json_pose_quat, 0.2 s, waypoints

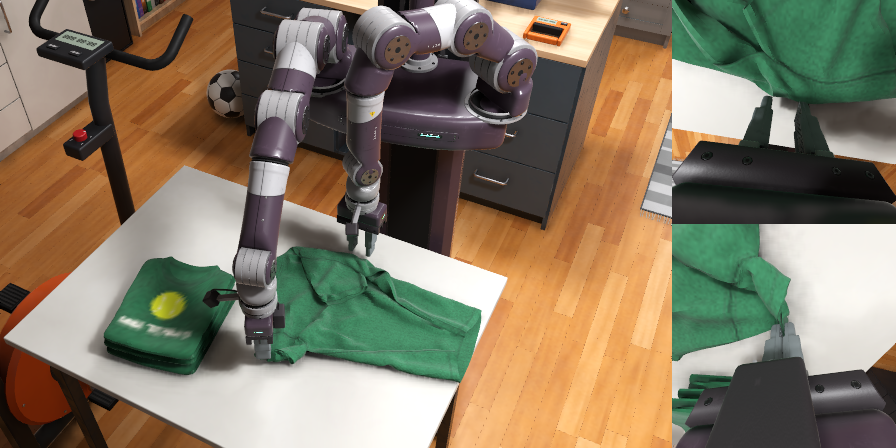R 596 -154 834, 6 0 -100, 95 31 6, 4. L 284 -39 845, 0 0 -100, -16 -99 0, 30. Base. Camera 1371 232 1984, -69 -21 -69, -28 96 -1
{"right": {"position": [0.596, -0.154, 0.834], "rotation": [0.023, 0.586, 0.810, 0.018], "gripper": 0.004}, "left": {"position": [0.284, -0.039, 0.845], "rotation": [0.001, -0.997, 0.082, 0.000], "gripper": 0.030}, "base": [0.000, 0.000, 0.000]}

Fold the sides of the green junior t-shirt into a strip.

{"right": {"rotation": [0.023, 0.585, 0.811, 0.018], "gripper": 0.000}, "left": {"position": [0.293, -0.019, 0.857], "rotation": [0.001, -0.998, 0.060, 0.001], "gripper": 0.026}}
